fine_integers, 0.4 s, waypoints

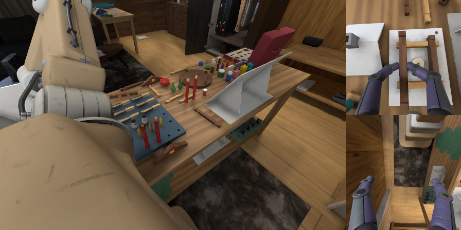R 367 -177 304, 0 0 -100, 0 100 0, 126, tips 0 -74 146, 0 74 147. L -188 524 81, -50 0 -87, 2 100 -1, 12, tips 0 14 145, 0 -14 146. Base. Head 55 45. Camera 71 69 536, 40 58 -71, 82 -57 0
36660,-17685,30450,-4,-31393,-6,12610,0,-7440,14612,0,7364,14674,-18825,52401,8070,-326,-26207,43,1221,0,1437,14540,0,-1444,14611,0,0,0,9610,7863

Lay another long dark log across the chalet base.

36699,-17737,30406,-9,-31392,14,12610,0,-7436,14613,0,7361,14675,-19234,52401,5891,-355,-26181,-75,4,0,538,14240,0,-43,14011,0,-1,-1,9602,7863
